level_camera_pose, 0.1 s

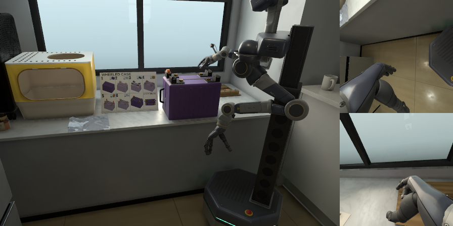R 263 431 1908, -69 72 -8, -11 0 99, 44, tips 15 6 124, 15 88 126, 6 43 74, -10 40 66, -22 39 60. L 284 689 1050, 25 86 -44, 80 -44 -41, 96, tips 15 12 123, 21 -106 124, 4 -106 125, -13 -107 122, -28 -104 102. Base. Camera 1392, 1 41 91, 100 -3 0
R566608727431572492489500599044t500500500i500500500m500500500r500500500l500500500 L571672513525586456580456459096t500500500i500500500m500500500r500500500l500500500 B500500500

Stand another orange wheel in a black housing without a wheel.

R574615736430572493491500600044i501500500
